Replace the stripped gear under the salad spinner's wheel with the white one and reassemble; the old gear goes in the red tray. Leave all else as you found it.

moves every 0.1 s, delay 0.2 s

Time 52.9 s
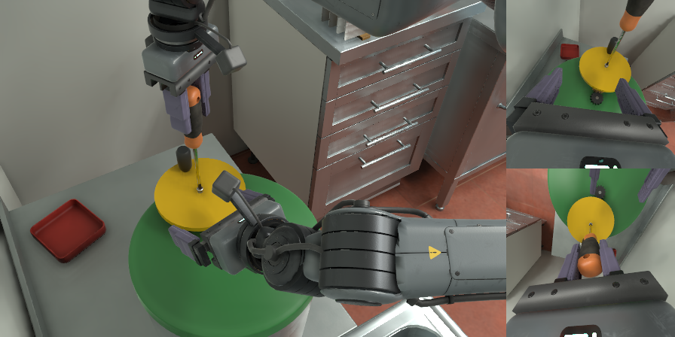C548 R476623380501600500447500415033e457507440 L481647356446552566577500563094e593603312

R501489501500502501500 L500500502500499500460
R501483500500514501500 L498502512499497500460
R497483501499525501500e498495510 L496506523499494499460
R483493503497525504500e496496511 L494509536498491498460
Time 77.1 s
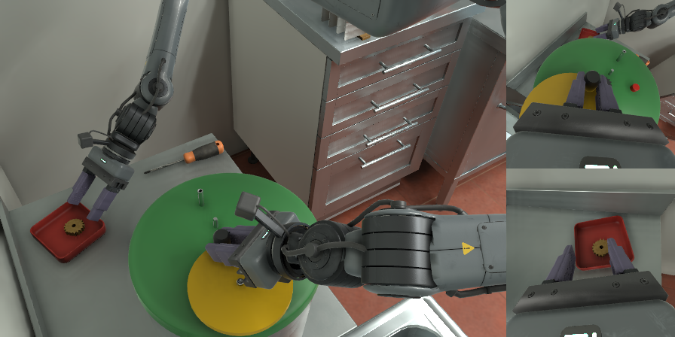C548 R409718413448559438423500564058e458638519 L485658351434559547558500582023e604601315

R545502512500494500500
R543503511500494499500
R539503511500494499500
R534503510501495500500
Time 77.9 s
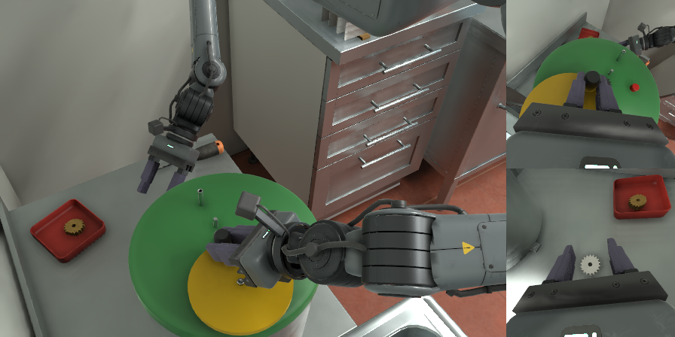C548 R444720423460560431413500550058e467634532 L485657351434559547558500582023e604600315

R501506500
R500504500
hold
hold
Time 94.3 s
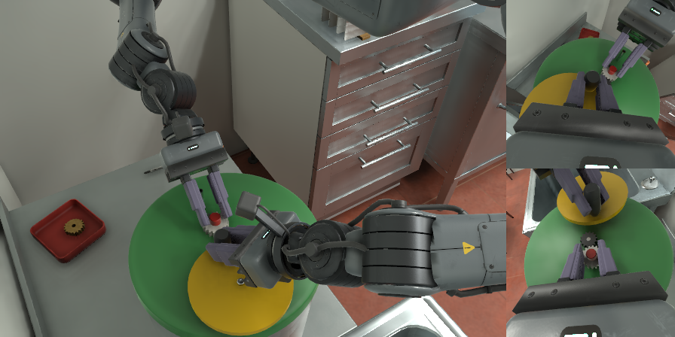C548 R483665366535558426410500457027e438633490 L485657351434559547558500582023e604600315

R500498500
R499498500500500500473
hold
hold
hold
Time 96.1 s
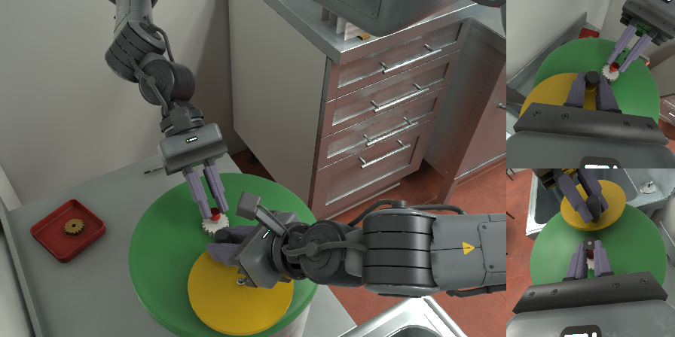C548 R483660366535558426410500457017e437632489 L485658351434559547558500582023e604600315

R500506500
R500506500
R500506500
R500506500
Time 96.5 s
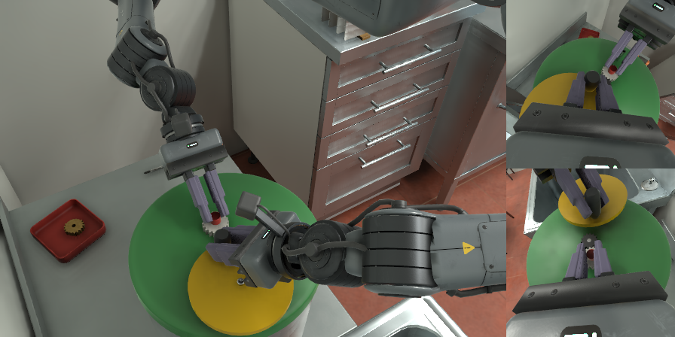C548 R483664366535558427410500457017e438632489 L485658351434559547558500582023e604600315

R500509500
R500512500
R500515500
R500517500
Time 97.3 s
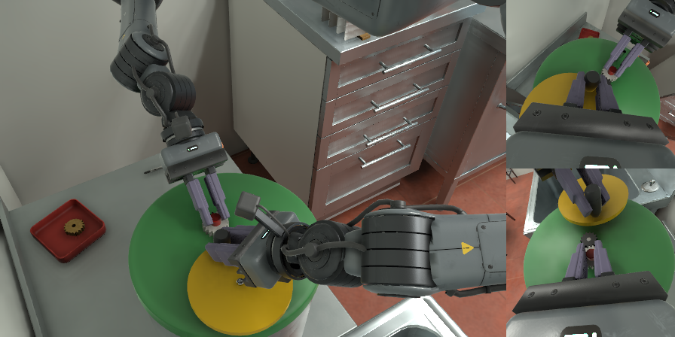C548 R483665366536555425410500457017e439633491 L485658351434559547558500582023e604600315

hold
R500512500
R500509500
R500506500
R500504500
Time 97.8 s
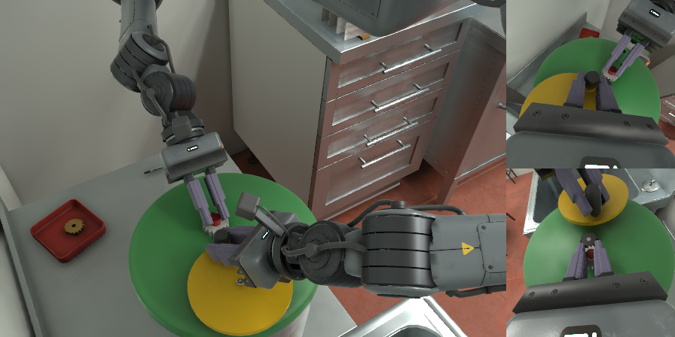C548 R483665366536556425410500457017e439633491 L485658351434559547558500582023e604601315

R500503500
R500502500
R500502500
R500501500
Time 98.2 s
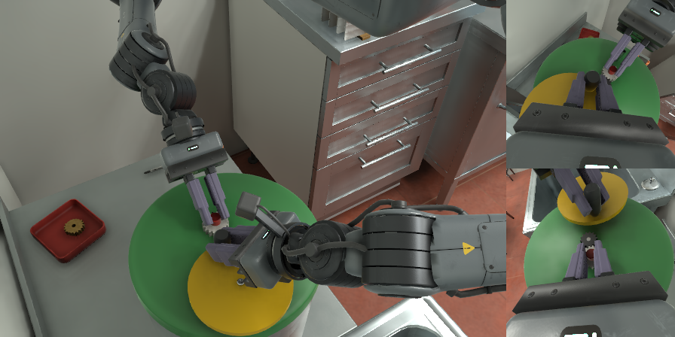C548 R483665366535557426410500457017e438633490 L485657351434559547558500582023e604600315

hold
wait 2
R500498500
R500494500
R500492500
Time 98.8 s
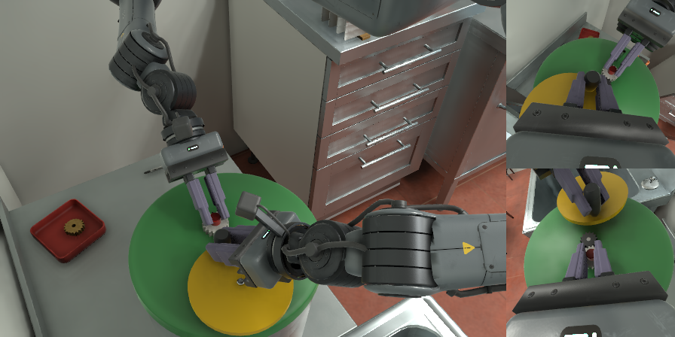C548 R483665366535558426410500457017e438633490 L485657351434559547558500582023e604600315

R499494500
R500499500
R500504500
R500506500
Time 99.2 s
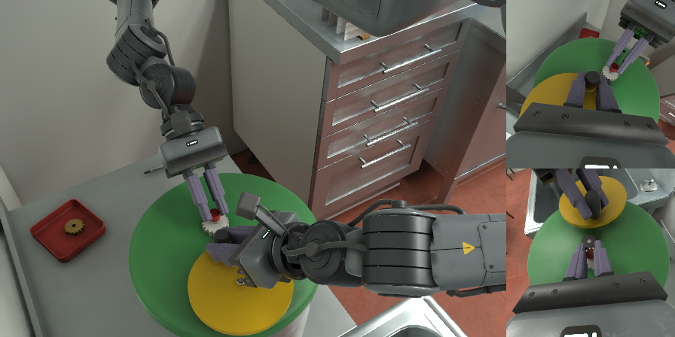C548 R483662366535558426410500457017e437632489 L485657351434559547558500582023e604600315

R500505500
hold
hold
hold
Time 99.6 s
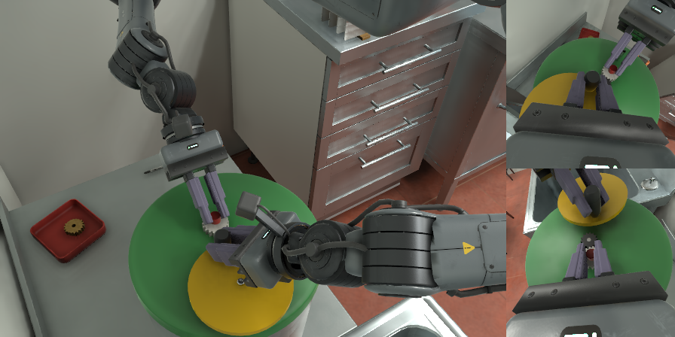C548 R483664366535558426410500457017e438633490 L485657351434559547558500582023e604600315

R500500500500500500510
hold
hold
hold
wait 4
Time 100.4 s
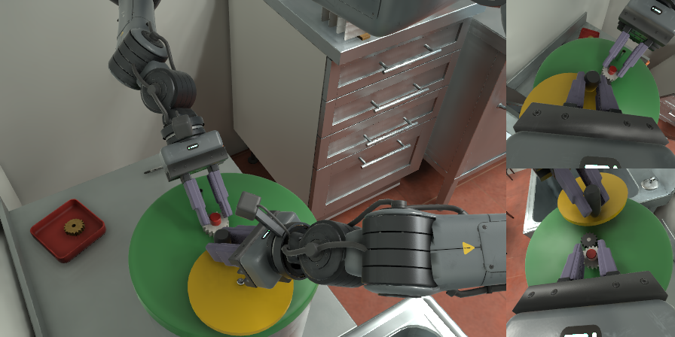C548 R483664366535558426410500457027e438633490 L485658351434559547558500582023e604600315

R500498500
R500493500
R499489500
R499489500
R500492500
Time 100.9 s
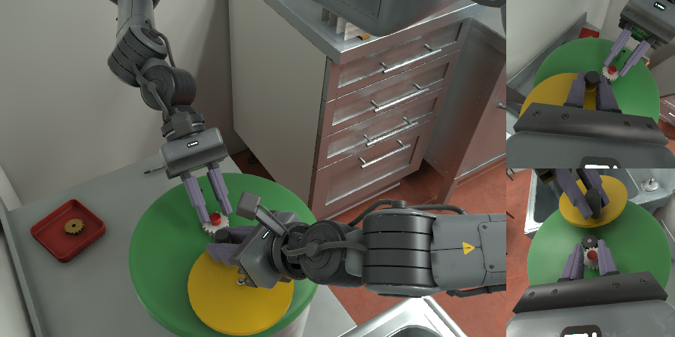C548 R483662366535558426410500457027e437632490 L485658351434559547558500582023e604600315

R500496500
hold
hold
R500500499500500500473
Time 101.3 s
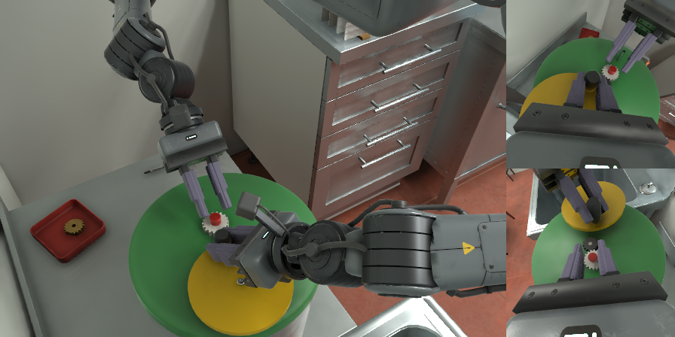C548 R483659366535558426410500457027e436631489 L485658351434559547558500582023e604600315

hold
hold
hold
hold
hold
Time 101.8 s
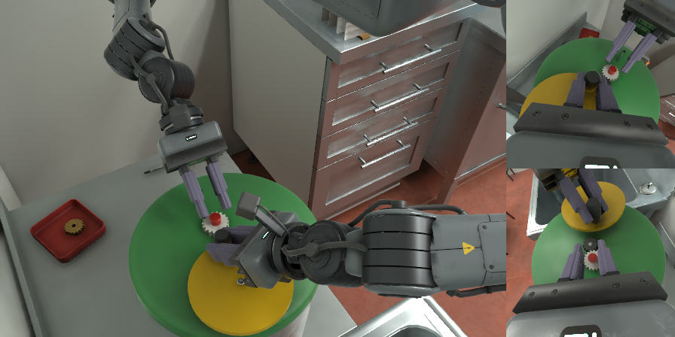C548 R483659366535558426410500457025e436631489 L485658351434559547558500582023e604600315

hold
hold
R500502500
R500505500
R500507500
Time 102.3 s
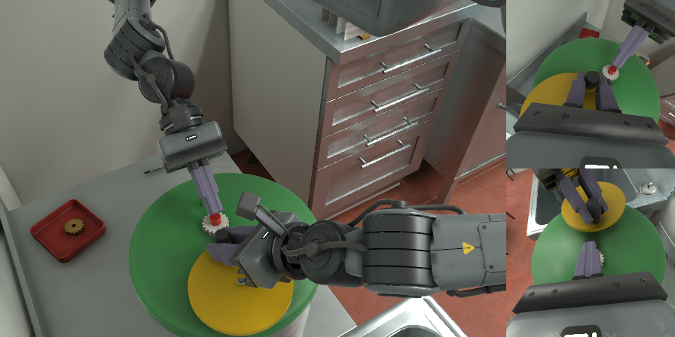C548 R483659366535558426410500457000e436631489 L485658351434559547558500582023e604600315

R500507500
R500506500
R500508501
R501510502
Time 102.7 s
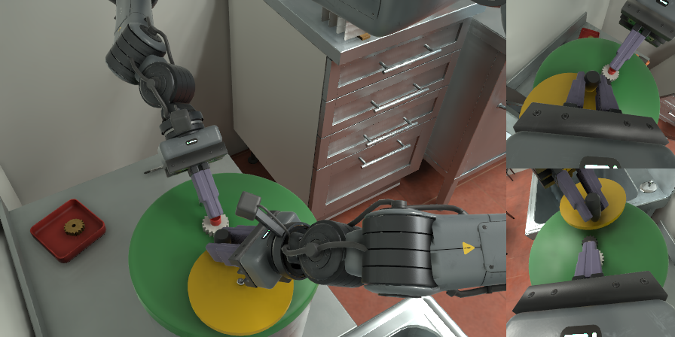C548 R483661366535558426410500457000e437632489 L485658351434559547558500582023e604600315

R501512503e505505501
R501514503
R501515504
R501516505
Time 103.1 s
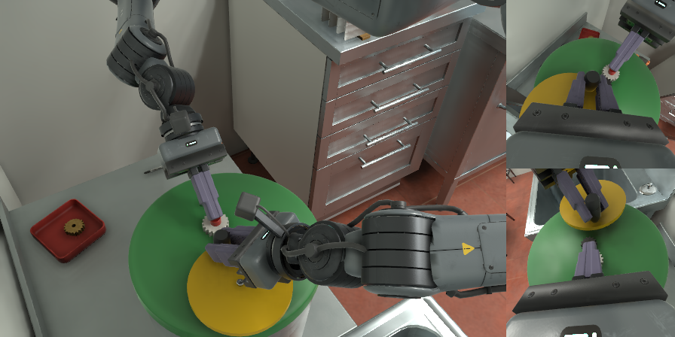C548 R483662365536556425410500457000e438633490 L485658351434559547558500582023e604600315

hold
hold
R502517509
R503517510
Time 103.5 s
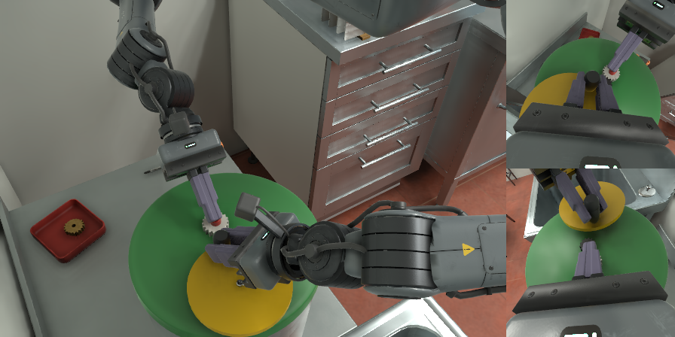C548 R483662365536555424410500457000e439633490 L485657351434559547558500582023e604601315

R503518511
R503520510
R501502502501500500510
R501501499501500500505
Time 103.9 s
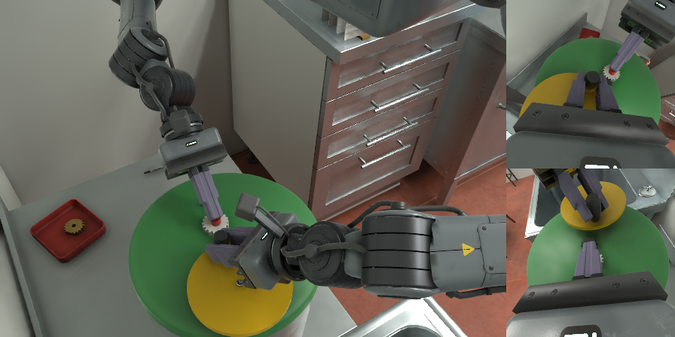C548 R483661366536554424410500457000e439633492 L485657351434559547558500582023e604601315

hold
R500501500502500501500
L500500500
hold
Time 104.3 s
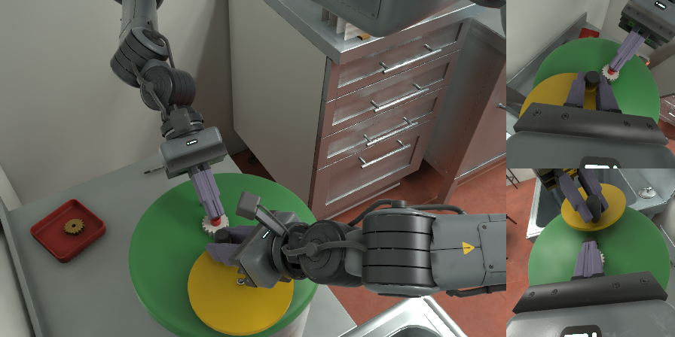C548 R483662366536553423410500457008e439634492 L485657351434559547558500582023e604601315

R500501500500500500527
hold
hold
hold
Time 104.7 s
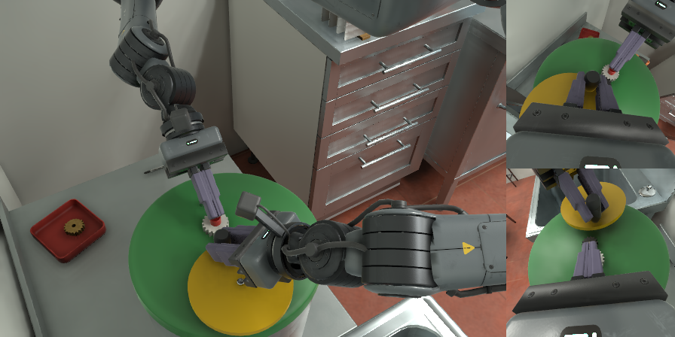C548 R483662366536554424410500457000e439633492 L485658351434559547558500582023e604601315

hold
hold
R501500500
R500502501502500501500
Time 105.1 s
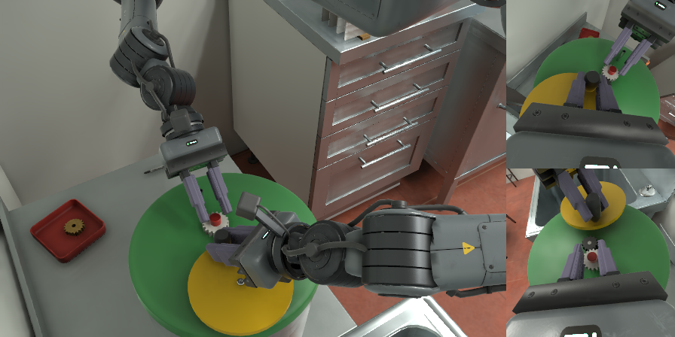C548 R483662366536554424410500457027e439633492 L485658351434559547558500582023e604601315

R500505501503500502500
R499506500503500502500
R500505501503500501500
R500503501
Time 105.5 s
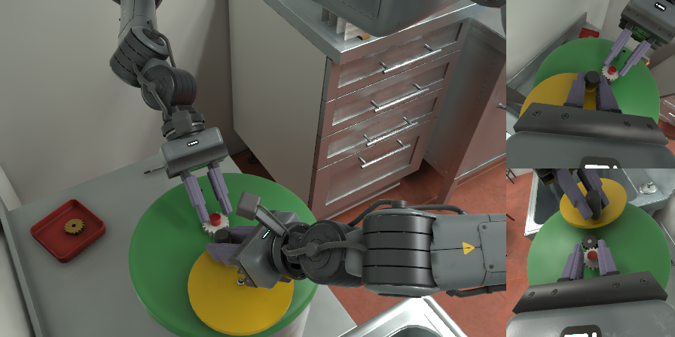C548 R483663366535556425410499457027e439633491 L485658351434559547558500582023e604601315

hold
hold
R500500500500500500473
hold
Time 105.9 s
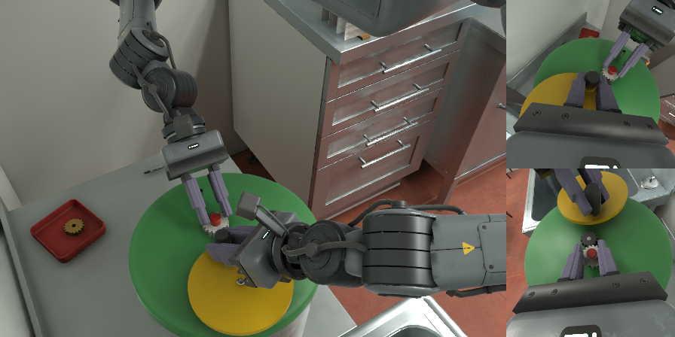C548 R483664367535558427410500457027e438633490 L485658351434559547558500582023e604601315

hold
hold
hold
hold
hold
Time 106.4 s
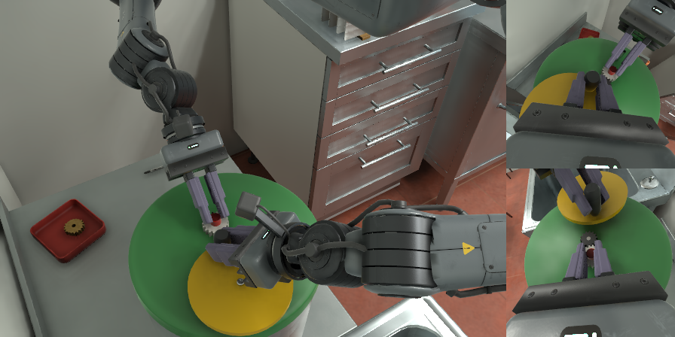C548 R483664367534558427410500457017e438633490 L485658351434559547558500582023e604601315

hold
R501499500
hold
R501498500500499500500
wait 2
R500500500500500500500
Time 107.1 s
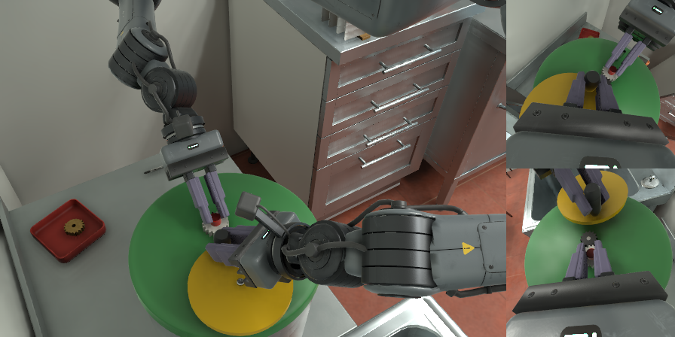C548 R483664367535559427410500457017e438633490 L485658351434559547558500582023e604601315

hold
hold
hold
R500500500500500500523
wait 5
